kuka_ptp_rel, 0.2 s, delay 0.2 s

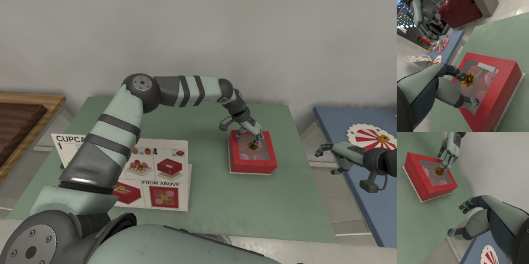R joints 114 88 79 122 64 -4 -83, 425 -334 189, 0 0 -100, 87 49 0, 50, tips 12 8 104, 20 71 105, 5 71 105, -8 34 55. L joints 100 5 67 72 34 -31 -104, 499 -93 121, 0 -1 -100, 13 99 -1, 55, tips 13 -5 105, 20 -73 105, 6 -72 105, -8 -34 55. Torso joints 786. Base. Head 14 55. Camera 123 15 659, 56 14 -82, 24 -97 0

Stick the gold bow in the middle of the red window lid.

R: PTP_REL {A1 0.09, A2 0.17, A3 0.08, A4 0.29, A5 0.12, A6 0.03, A7 0.12}
R: GRIP(50.6)
L: PTP_REL {A1 2.39, A2 1.31, A3 0.79, A4 2.05, A5 0.82, A6 -0.77, A7 1.18}
L: GRIP(71.7)
L: SET_thumb({thumb_x 0.0, thumb_y 7.3, thumb_z 0.0})
L: SET_index({index_x -0.2, index_y -7.5, index_z -0.2})
L: SET_middle({middle_x 0.8, middle_y -8.7, middle_z 0.2})
